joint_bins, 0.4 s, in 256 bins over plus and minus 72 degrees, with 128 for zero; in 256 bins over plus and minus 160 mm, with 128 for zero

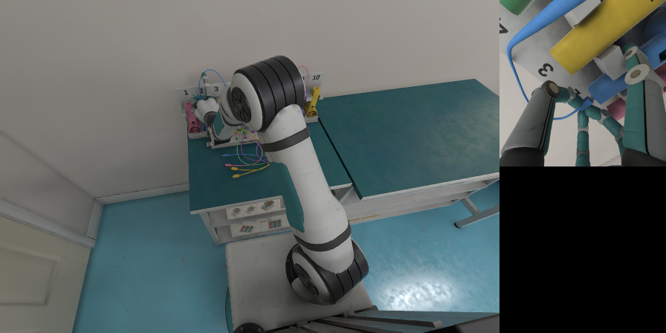R joints -22 39 109 11 -53 -94, 769 252 196, 97 23 -9, -23 97 4, 9, tips 0 -13 132, 91 -31 144, 6 11 133, -7 11 132, -89 -29 145. Torso joints 621. Base. Head -10 56. Camera 13 175 756, 55 -10 -83, -17 -99 0

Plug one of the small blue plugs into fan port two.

128 127 128 128 129 127 0 128 127 129 128 128 128 128 129 129 128 128 128 128 128 128 128 128 128 128 128 128
